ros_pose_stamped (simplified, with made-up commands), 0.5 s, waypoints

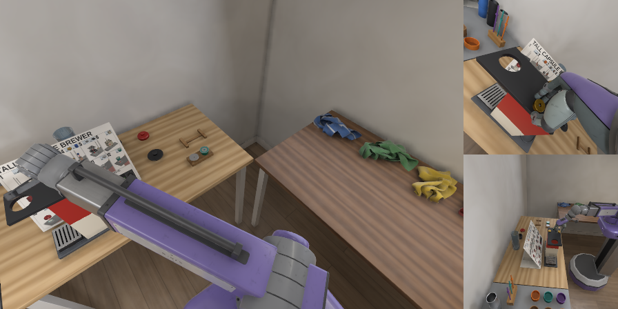R 623 358 306, -1 0 -100, 96 27 -1, 27, tips 14 26 121, 24 68 124, 6 69 123, -7 28 68, -17 31 59. Base. Camera 21 130 894, 55 -36 -75, -55 -84 0
pose: {position: {x: 0.6231, y: 0.3581, z: 0.3063}, orientation: {x: -0.603, y: -0.798, z: 0.004, w: 0.002}}
gripper: {position: 0.0274}
thumb: {thumb_x: 0.0142, thumb_y: 0.0264, thumb_z: 0.1215}
index: {index_x: 0.0242, index_y: 0.0684, index_z: 0.1235}
middle: {middle_x: 0.0055, middle_y: 0.0693, middle_z: 0.1228}
ring: {ring_x: -0.0075, ring_y: 0.0281, ring_z: 0.0675}
little: {little_x: -0.0173, little_y: 0.0314, little_z: 0.0590}
base: {forward: 0.0000, left: 0.0000, turn_left: 0.000}

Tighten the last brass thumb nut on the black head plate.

pose: {position: {x: 0.6251, y: 0.3572, z: 0.3063}, orientation: {x: -0.160, y: -0.987, z: -0.002, w: 0.002}}
gripper: {position: 0.0289}
thumb: {thumb_x: 0.0142, thumb_y: 0.0258, thumb_z: 0.1214}
index: {index_x: 0.0232, index_y: 0.0697, index_z: 0.1227}
middle: {middle_x: 0.0065, middle_y: 0.0693, middle_z: 0.1228}
ring: {ring_x: -0.0087, ring_y: 0.0303, ring_z: 0.0763}
little: {little_x: -0.0178, little_y: 0.0326, little_z: 0.0680}
base: {forward: 0.0000, left: -0.0001, turn_left: 0.000}
